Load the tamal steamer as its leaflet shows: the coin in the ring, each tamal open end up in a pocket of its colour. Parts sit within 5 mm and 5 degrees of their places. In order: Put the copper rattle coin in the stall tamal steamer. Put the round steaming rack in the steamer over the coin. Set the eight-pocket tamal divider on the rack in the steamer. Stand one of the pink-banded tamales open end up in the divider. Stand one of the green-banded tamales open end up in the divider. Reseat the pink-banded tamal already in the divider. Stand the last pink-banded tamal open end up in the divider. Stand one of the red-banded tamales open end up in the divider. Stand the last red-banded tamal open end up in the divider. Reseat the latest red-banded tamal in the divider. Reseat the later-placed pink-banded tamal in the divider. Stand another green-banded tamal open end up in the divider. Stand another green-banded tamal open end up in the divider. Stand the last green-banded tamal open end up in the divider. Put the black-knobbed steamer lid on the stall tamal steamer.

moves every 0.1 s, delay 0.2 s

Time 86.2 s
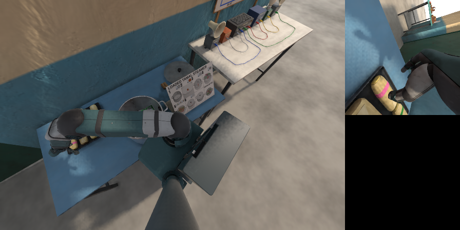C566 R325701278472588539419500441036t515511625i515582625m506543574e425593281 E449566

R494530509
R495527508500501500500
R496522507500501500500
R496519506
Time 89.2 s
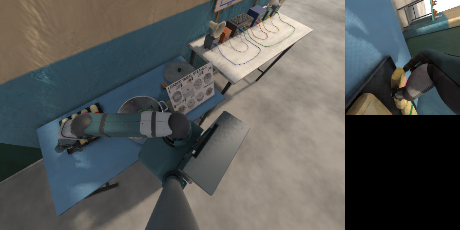C566 R319711285474588540417500445026t515518624i515574625m506544565e423606285 E449566

R485474523500503500500
R485476524500504500500
R493475522499504499500
R504471519498505499500
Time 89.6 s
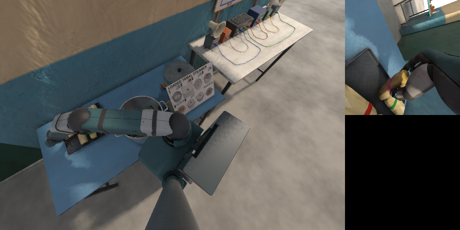C566 R315700291475588541415500448026t515518624i516574625m506544563e423602288 E449566

R523471518495509498500
R538473519492512496500
R546474520491514496500
R547475521490515496500
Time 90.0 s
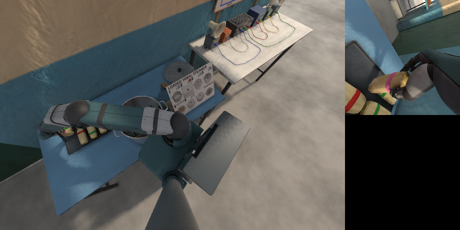C566 R316688301480590539410500456026t515518624i516574625m506544563e425593292 E449566

R546476520490516496500
R546476520490516496500
R545476520490517497500t501508499i500492499
R544477520490517498500
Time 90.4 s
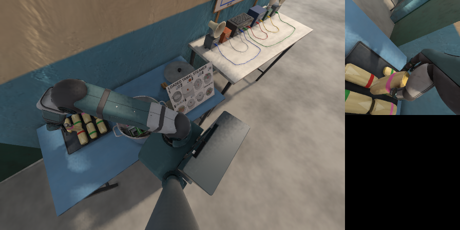C566 R333679307490595530404499473026t515518624i516574625m506544563e435571295 E449566

R543478519491517499500
R542479519491517499500
R541479518491517499500
R540480518491517500500
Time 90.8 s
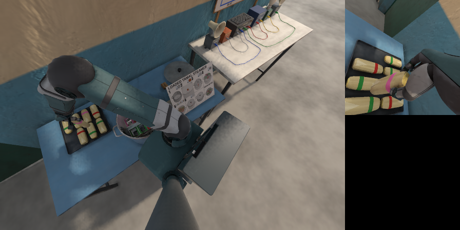C566 R354669315499599516400499499026t516518624i515574625m506544563e447556298 E449566

R540480518491517501500
R539480517492517501500
R539480517492517502500
R539481517492518502500
